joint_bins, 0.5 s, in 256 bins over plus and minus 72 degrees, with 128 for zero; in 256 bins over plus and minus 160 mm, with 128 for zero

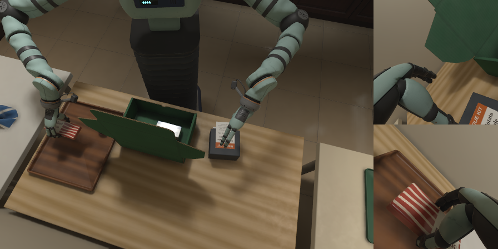R joints 34 77 -49 105 58 -69 92, 478 -411 105, 0 0 -100, 92 -40 0, 53, tips 12 6 105, 18 72 105, 3 73 105. L joints 43 63 -41 99 79 -47 22, 555 239 194, 22 -14 -97, -82 51 -26, 81, tips 13 10 103, 20 -89 104, 5 -89 105. Torso joints 349. Base. Camera 818 98 903, -39 -1 -92, 2 100 -2

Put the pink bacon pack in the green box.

128 128 128 136 129 121 135 122 129 129 128 128 128 128 128 128 128 128 128 128 128 128 128 128 255 128 128 128 128 128 128 128 128 128 128 128 128 128
